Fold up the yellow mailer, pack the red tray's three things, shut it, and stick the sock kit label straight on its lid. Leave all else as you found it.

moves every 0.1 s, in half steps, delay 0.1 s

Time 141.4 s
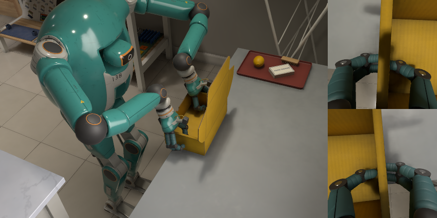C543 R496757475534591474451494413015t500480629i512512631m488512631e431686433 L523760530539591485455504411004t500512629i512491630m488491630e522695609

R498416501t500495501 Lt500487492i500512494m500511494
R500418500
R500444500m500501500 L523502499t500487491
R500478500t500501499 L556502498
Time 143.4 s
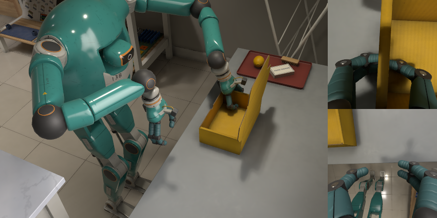C543 R482727462520598501454510412068t500458641i512543643m488543643e407665422 L556760529539591485454505412007t500514630i512490632m488490631e524689610

R500500500t500480501i500522501m500522501 L504390507500500503500t500509499i500490499m500490499
R498502501500500500500t500486500i500514500m500514500 L505398519499500506500t500516501i500484500m500484500
Rm500505500 L515422547500502510500t500512501
R500500500 L528446575500502516500t500506501i500491500
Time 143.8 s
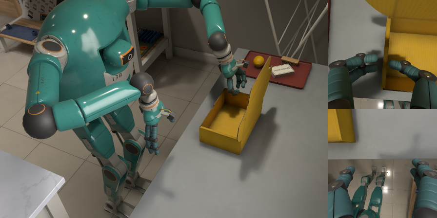C543 R480725461519598505454513412126t500428646i512573647m488573647e404664421 L557738531538591484453504412025t500523629i512481631m488481630e526677614

L536466597498502520500
Ri500499500 L541474609498504523500
L540478612498504523500t500500499
L539476610498502523500
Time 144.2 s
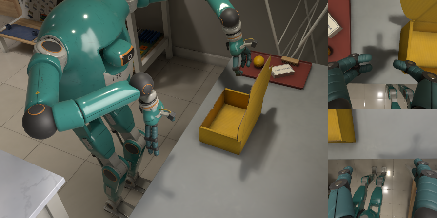C543 R480725461519598505454514412126t500425646i512574647m488574647e404664421 L564729551524596483451497413040t500530630i512472631m488473631e523670630

L539478610499502524500
L538480603499504521500
L522488562500504513500
L507496521
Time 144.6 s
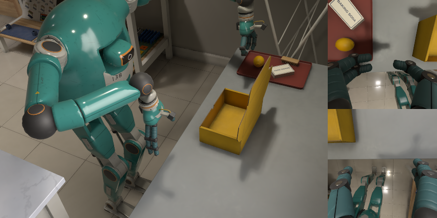C543 R480725461519598505454514412126t500425646i512574647m488574647e404664421 L571724575507598481451487414040t500529629i512472631m488472631e518666641

hold
hold
hold
hold
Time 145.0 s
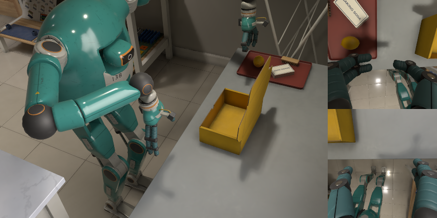C543 R480725461519598505454514412126t500425646i512574647m488574647e404664421 L572723577505598481450486414040t500529629i512472631m488472631e518666642

B503501500
L500500500 B514505500
B528511500
B541516499
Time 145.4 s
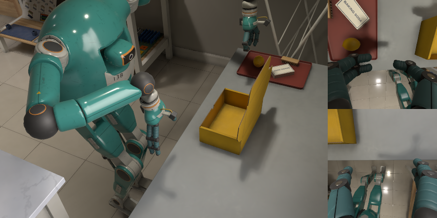C543 R483725460519598505454514412126t500425646i512574647m488574647e406664421 L575722577506598481450487414040t500529629i512472631m488472631e520666641

B549519499
B552520499
B551520500
B544517500
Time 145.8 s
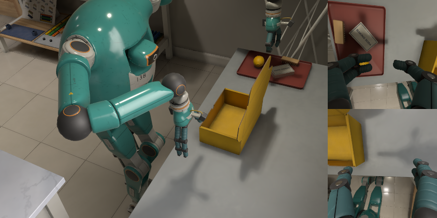C543 R507725457519598505454513412126t500425646i512574647m488574647e427664418 L599723573505598481450486415040t500529629i512472631m488472631e542666639

B534513500
B521508499
hold
hold
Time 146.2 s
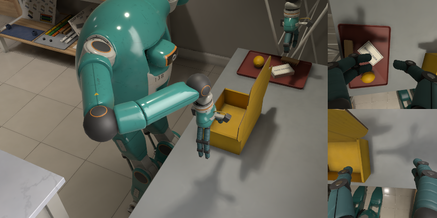C543 R522725455518598505454513412126t500425646i512574647m488574647e444664416 L614724571505598481450486415040t500529629i512472631m488472631e558666636

hold
hold
hold
hold
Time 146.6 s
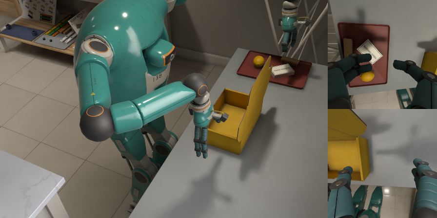C543 R520725455519598505454513412126t500425646i512574647m488574647e443664416 L612723572505598481450486415040t500529629i512472631m488472631e558666636

hold
hold
hold
hold
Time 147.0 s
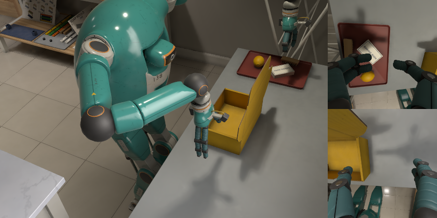C543 R520725455519598505454513412126t500425646i512574647m488574647e443664416 L612723572505598481450486415040t500529629i512472631m488472631e558666636

Lt500500501m500499501
Lt500507508i500493507m500492507
Lt500520515i500477515m500477515
Lt500534516i500466515m500466515
Lt500537508i500464508m500464508
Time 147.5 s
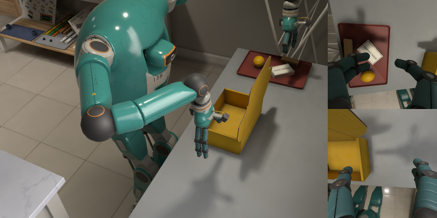C543 R520725455519598505454513412126t500425646i512574647m488574647e443664416 L613723572505598481450486415058t500537638i512463639m488463639e558666636

Lt500523502
Lt500512498i500489499m500489499
hold
hold
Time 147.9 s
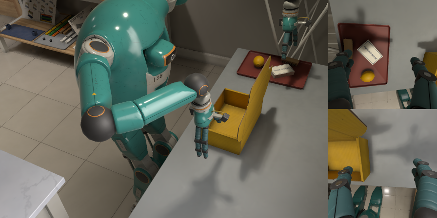C543 R520725455519598505454513412126t500425646i512574647m488574647e443664416 L613723571505598481450486415126t500573646i512427647m488427647e558666636

hold
hold
hold
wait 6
Rt500506500i500494500m500494500 L502520509505472496500t500493500i500506500m500506500
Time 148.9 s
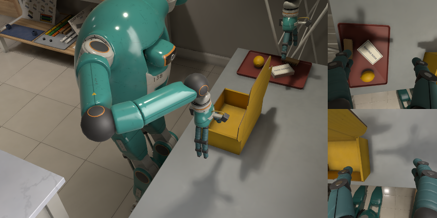C543 R520725455519598505454513412126t500425646i512574647m488574647e443664416 L613723571505598481450486415126t500575645i512427647m488427647e558666636

Rt500512500i500488500m500488500 L502542519512446493500t500487500i500512500m500512500
Rm500489499 L499554524512436490500t500488500i500511500m500511500
Rt500509499i500490499m500490499 L498554525511436488500t500491500i500511500m500511500
Rt500507499i500490499m500489499 L496554527510436487500t500494500i500511500m500511500
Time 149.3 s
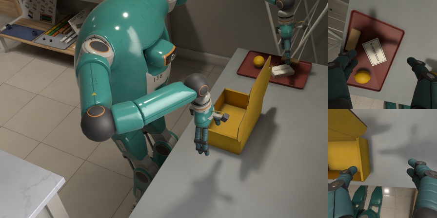C543 R520725455519598505454513412111t500435646i512563647m488563647e443664416 L613731575514599491479494402109t500563646i512437647m488437647e558667637

Rt500506499i500489499m500488500 L495550525508440488500t500495500i500511500m500511500
Rt500506500i500488500m500487500 L497530515504462492500t500495500i500504500m500504500
Rt500507500i500487500m500487500 Lt500493500i500504500m500504500
Rt500508500i500487500m500487500 Lt500499501i500502500m500502500
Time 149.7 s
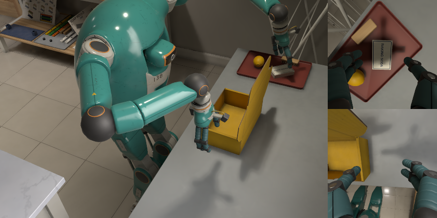C543 R520725455519598505454513412087t500444645i512548646m488547646e443664416 L613741580524597505520500402090t500556646i512448647m488448647e557670638

Rt500509500i500488500m500488500 Lt500490501i500512500m500512500
Rt500509500i500495500m500495500 Lt500497500i500502500m500501500
Rt500509500i500495500m500495500 Lt500499499i500501500m500501500
Rt500509500i500496500 Lt500501499i500496500m500496500
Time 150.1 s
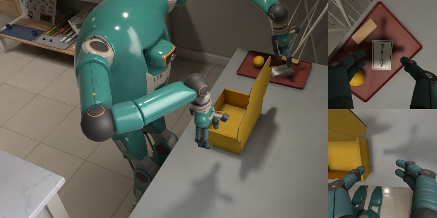C543 R520725455519598505454513412065t500455645i512537646m488536646e443664416 L613741580524597505520500402077t500549646i512455647m488454647e557670638

Ri500499500m500500501 L499498498
Rt500508499i500493499m500493499
Rt500503500i500499500m500499500
Rt500507499i500495499m500495499
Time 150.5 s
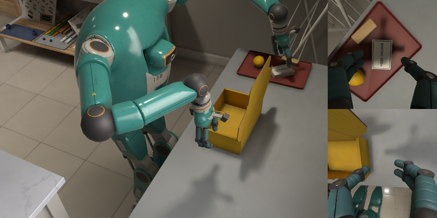C543 R520725455519598505454513412051t500464645i512532646m488532646e443664416 L612740580524597504520500402081t500550646i512452647m488452647e557670638

Rt500501501i500502501m500502501
L501514502
L501536502
Ri500501500m500501500 L500550500
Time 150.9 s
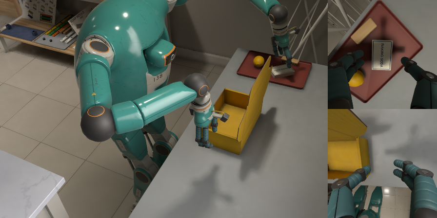C543 R520725455519598505454513412050t500466646i512533647m488532647e443664416 L613742580524597504520500402081t500550646i512452647m488452647e557671638

L502552499500498500500
L502546499
L500536500
L500524503
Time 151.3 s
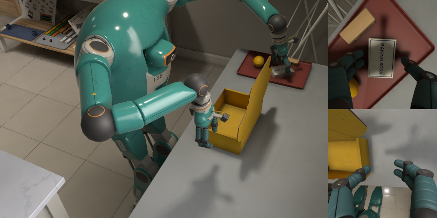C543 R520725455519598505454513412050t500465646i512533647m488533647e443664416 L613753580524597505521500402081t500550646i512452647m488452647e558676636

hold
hold
hold
Lt500494500i500504500m500504500
hold
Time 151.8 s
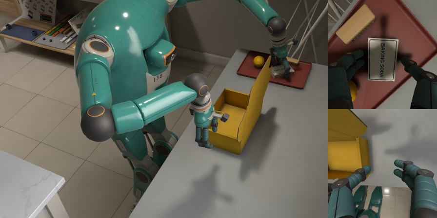C543 R520725455519598505454513412050t500465646i512533647m488533647e443664416 L613755580524597505521500402081t500550646i512452647m488452647e558677636

hold
Li500504500m500504500
Li500504500m500504500
Lt500504500i500504500m500504500
Li500505500m500505500
Lt500503500i500505500m500505500
Li500505500m500505500
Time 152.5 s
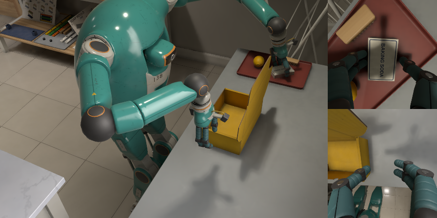C543 R520725455519598505454513412050t500465646i512533647m488533647e443664416 L613755580524597505521500402070t500547646i512460647m488460647e558677636

Li500505500m500505500
Li500505500m500505500
Li500505500m500505500
Li500506500m500506500
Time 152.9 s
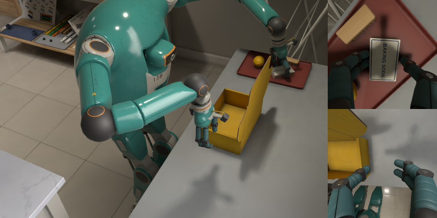C543 R520725455519598505454513412050t500465646i512533647m488533647e443664416 L613755580524597505521500402065t500547646i512465647m488465647e558677636

Li500506500m500506500
Li500506500m500506500
Li500506499m500506499
Lt500498500i500502499m500502499
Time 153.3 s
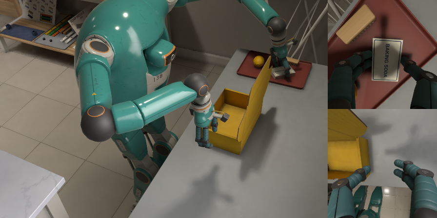C543 R520725455519598505454513412050t500465646i512533647m488533647e443664416 L613755580524597505521500402060t500548646i512471647m488471647e558677636

Lt500492500i500503499m500503499
Lt500488499i500505498m500505498
Lt500488499i500507498m500507498
Lt500489499i500509498m500509498
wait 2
L500472497
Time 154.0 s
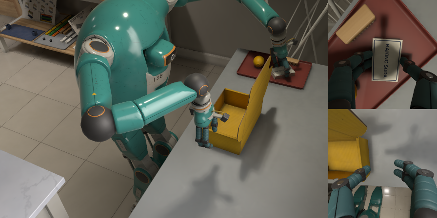C543 R520725455519598505454513412050t500465646i512533647m488533647e443664416 L613755580524597505521500402056t500545645i512472646m488472646e558677636

L495444494501502502500
L478432477501506502500
L456436456501512502500
L438448434501516504500
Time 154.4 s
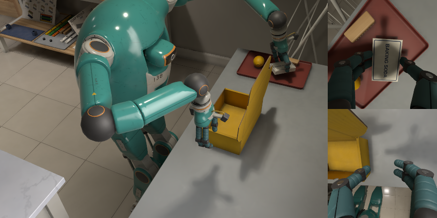C543 R520725455519598505454513412050t500465646i512533647m488533647e443664416 L611746578523597505519500402056t500545645i512472646m488472646e558673636

L425466425502520506500e514488470
L417478418502522506500
L415480419499522506500
L414484421499522506500t500489500i500504500m500512498
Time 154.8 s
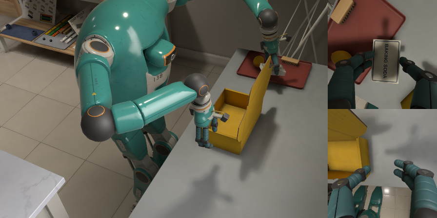C543 R520725455519598505454513412050t500465646i512533647m488533647e443664416 L595737562521598503504502400054t500545645i512476646m488471647e561670631

L414486421501522504500
L413488419500522503500
L414486418498522504500
L419486414498524501500
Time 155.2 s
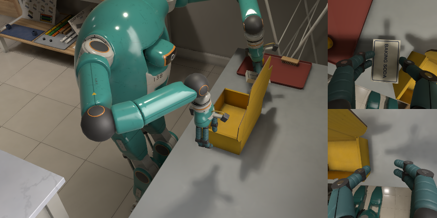C543 R520725455519598505454513412050t500465646i512533647m488533647e443664416 L576734545519598499487502401053t500544646i512476647m488471647e565673619

L425488412497524500500e511504413
L430492405497522500500e506504404
L434494401497520500500e499506398
L437500399497522497500
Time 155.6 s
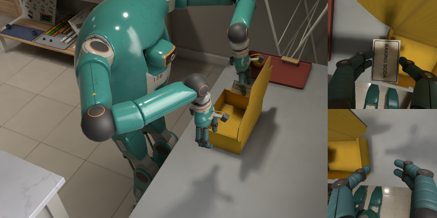C543 R520725455519598505454513412050t500465646i512533647m488533647e443664416 L559732525518598495470501405053t500544646i512476647m488471647e567674600

L440508402496522495500
L442524408496518495500
L448538415496516495500
L463558440497512497500
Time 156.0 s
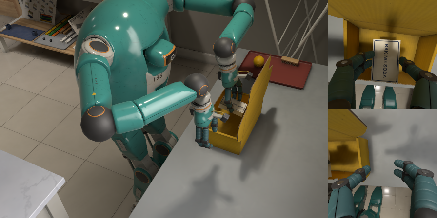C543 R520725455519598505454513412050t500465646i512533647m488533647e443664416 L548733506519598491457500410053t500544646i512476647m488471647e564677577

L480570470497508497500
L491572489
L499566498
L501550502500500500500
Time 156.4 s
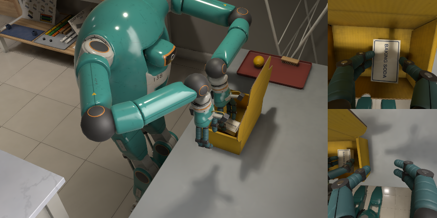C543 R520725455519598505454513412050t500465646i512533647m488533647e443664416 L540748494521597488450500413053t500544646i512476647m488471647e559685569

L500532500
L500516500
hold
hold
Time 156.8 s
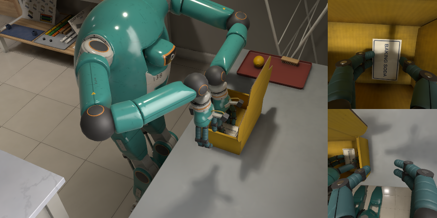C543 R520725455519598505454513412050t500465646i512533647m488533647e443664416 L541754494522597488450500413054t500545646i512476646m488471647e558688568

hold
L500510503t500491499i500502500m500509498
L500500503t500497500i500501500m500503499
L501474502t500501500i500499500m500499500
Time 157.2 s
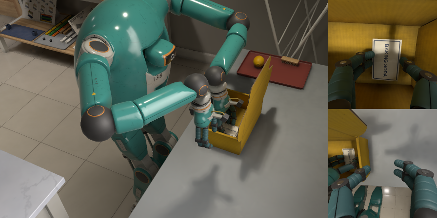C543 R520725455519598505454513412050t500465646i512533647m488533647e443664416 L541754494522597488450501413054t500545646i512476645m488471647e558688568

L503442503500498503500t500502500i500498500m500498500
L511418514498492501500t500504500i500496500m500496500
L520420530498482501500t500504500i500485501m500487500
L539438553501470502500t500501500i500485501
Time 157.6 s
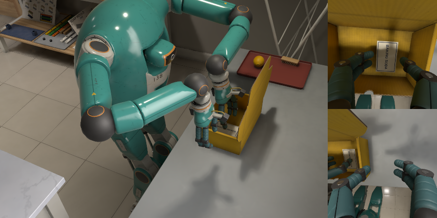C543 R520725455519598505454514412050t500465646i512533647m488533647e443664416 L542741497522597488454500411060t500548646i512473646m488469647e560683570

L555456574503460503500t500498500i500488501
L564476587501454504500t500495500i500494500
L565490594503454503500t500495500
L563500596503452503500
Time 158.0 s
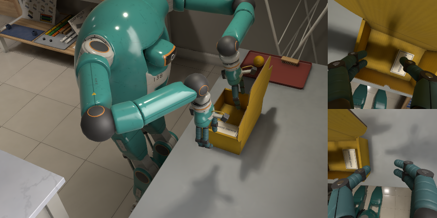C543 R520725455519598505454514412050t500465646i512533647m488533647e443664416 L554733513522597496483499402070t500546646i512459647m488458647e565677584

L560502595503452503500
L556506596504452502500
L556508599503452500500
L554510600503452500500
